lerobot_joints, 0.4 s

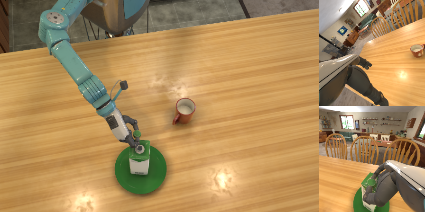R joints -27 110 23 61 121 -37 40, 573 -636 224, 47 38 -79, 63 -78 0, 12, tips 18 28 107, 18 65 108, 6 45 63. L joints 122 -10 -58 66 63 -115 67, 466 -77 397, 0 0 -100, -100 0 0, 96, tips 15 12 123, 21 -106 124, 4 -106 125. Torso joints 306. Camera 818 -988 1246, -21 42 -88, 84 53 5
{"right_j1.pos": -27.3, "right_j2.pos": 110.5, "right_j3.pos": 22.9, "right_j4.pos": 61.2, "right_j5.pos": 120.7, "right_j6.pos": -36.8, "right_j7.pos": 39.5, "right_grip.pos": 13, "right_thumb_x.pos": 17.5, "right_thumb_y.pos": 27.6, "right_thumb_z.pos": 106.6, "right_index_x.pos": 18.1, "right_index_y.pos": 64.9, "right_index_z.pos": 108.1, "right_middle_x.pos": 6.2, "right_middle_y.pos": 45.0, "right_middle_z.pos": 62.7, "left_j1.pos": 121.9, "left_j2.pos": -9.9, "left_j3.pos": -57.6, "left_j4.pos": 66.3, "left_j5.pos": 62.7, "left_j6.pos": -115.0, "left_j7.pos": 66.5, "left_grip.pos": 100, "left_thumb_x.pos": 15.2, "left_thumb_y.pos": 11.9, "left_thumb_z.pos": 123.1, "left_index_x.pos": 21.2, "left_index_y.pos": -105.7, "left_index_z.pos": 124.2, "left_middle_x.pos": 4.1, "left_middle_y.pos": -106.2, "left_middle_z.pos": 125.3, "t1.pos": 306.0}

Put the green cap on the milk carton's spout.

{"right_j1.pos": -47.7, "right_j2.pos": 117.6, "right_j3.pos": 35.0, "right_j4.pos": 42.5, "right_j5.pos": 135.4, "right_j6.pos": -38.2, "right_j7.pos": 28.4, "right_grip.pos": 0, "right_thumb_x.pos": 17.6, "right_thumb_y.pos": 33.5, "right_thumb_z.pos": 103.7, "right_index_x.pos": 19.4, "right_index_y.pos": 55.9, "right_index_z.pos": 104.1, "right_middle_x.pos": 6.1, "right_middle_y.pos": 45.0, "right_middle_z.pos": 62.3, "left_j1.pos": 121.9, "left_j2.pos": -9.9, "left_j3.pos": -57.5, "left_j4.pos": 66.3, "left_j5.pos": 62.8, "left_j6.pos": -115.1, "left_j7.pos": 66.6, "left_grip.pos": 100, "left_thumb_x.pos": 15.2, "left_thumb_y.pos": 11.9, "left_thumb_z.pos": 123.1, "left_index_x.pos": 21.2, "left_index_y.pos": -105.7, "left_index_z.pos": 124.2, "left_middle_x.pos": 4.1, "left_middle_y.pos": -106.2, "left_middle_z.pos": 125.3, "t1.pos": 306.0}
